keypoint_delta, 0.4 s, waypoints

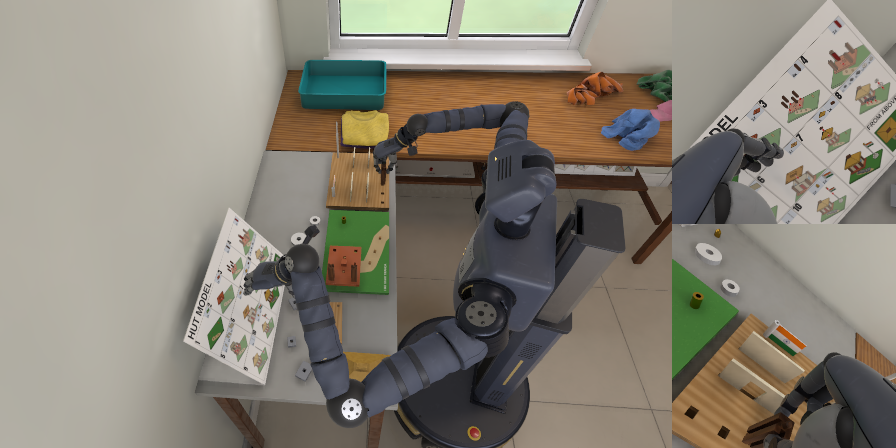R 134 1076 1144, 0 100 0, -100 0 7, 5, tips 15 31 124, 16 59 125, 6 44 67, -10 40 60, -21 40 53. L -193 944 572, 0 100 0, 94 0 -33, 96, tips 15 12 123, 21 -106 124, 4 -106 125, -13 -107 122, -28 -104 102. Base. Camera 1187, -3 77 64, 100 4 0

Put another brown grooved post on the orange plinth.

R467476416495500501505500500t501514496i502486495m500500497r500501498l500501498 L500500500 B500500500
